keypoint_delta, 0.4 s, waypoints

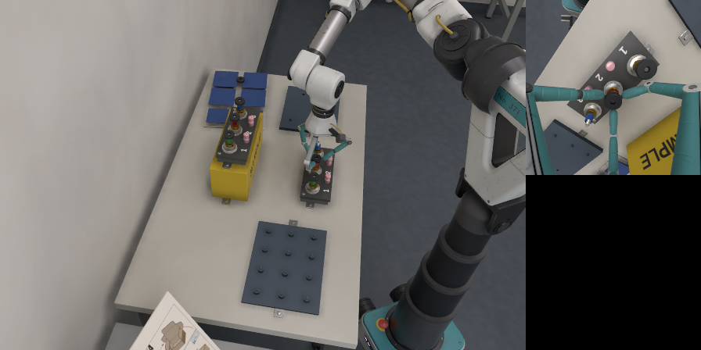R 172 1006 964, 0 100 0, -100 0 -6, 35, tips 0 -24 167, 20 12 167, -21 12 168. Base. Camera 1063, 1 74 67, 100 -2 0

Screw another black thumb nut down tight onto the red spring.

R500500500484500530518500470t500501500i498499500m500500500 B500499500
